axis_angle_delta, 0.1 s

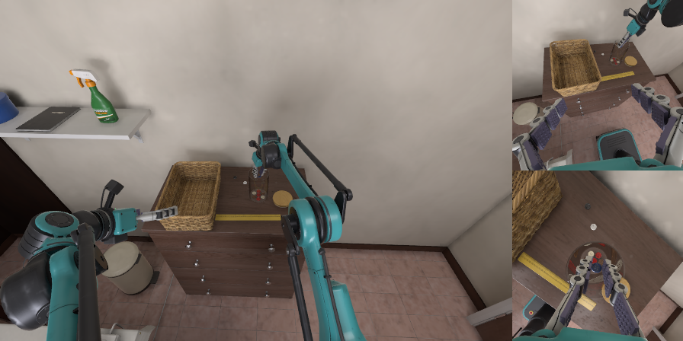R 814 20 159, 27 15 -95, 47 -88 0, 20. L 425 300 366, 70 -25 -66, -9 -96 26, 116. Camera 58 4 872, 74 3 -68, 4 -100 0

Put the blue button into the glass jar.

right position: 0.4 0.2 -4.2; rotation: -0.55 0.83 0.09 0.1; gripper: 0.0
left position: 0.0 0.0 0.0; rotation: 0.38 -0.91 -0.14 0.1
